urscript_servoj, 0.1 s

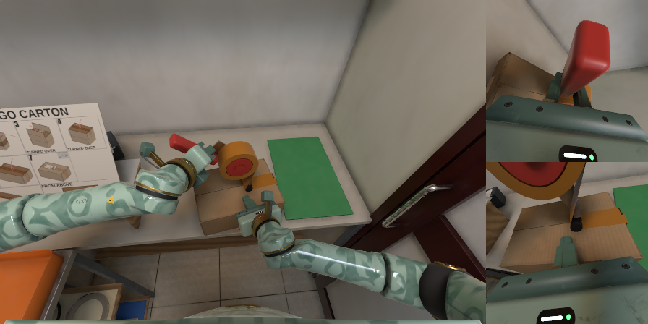R joints 27 25 -78 102 -12 -64 -87, 425 -12 119, 82 32 -47, 36 -93 0, 0. L joints 48 41 -76 127 21 -83 -33, 472 94 278, 85 -24 -47, 18 -71 68, 22. Torso joints 476. Base. Head 0 50. Camera 103 0 689, 64 0 -77, 0 -100 0
servoj([0.4693, 0.4333, -1.3546, 1.7882, -0.2115, -1.1190, -1.5150]) # right
rq_move(255) # right
servoj([0.8462, 0.7142, -1.3299, 2.2086, 0.3705, -1.4473, -0.5839]) # left
rq_move(204) # left
set_torso([0.476])
set_base([0.000, 0.000, 0.0000])
set_head([-0.0011, 0.8790])

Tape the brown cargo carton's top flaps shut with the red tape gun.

servoj([0.4710, 0.4301, -1.3575, 1.7740, -0.1961, -1.1157, -1.5195]) # right
servoj([0.8189, 0.7960, -1.3273, 2.2367, 0.3234, -1.3758, -0.5723]) # left
rq_move(255) # left
set_base([0.000, 0.000, -0.0001])
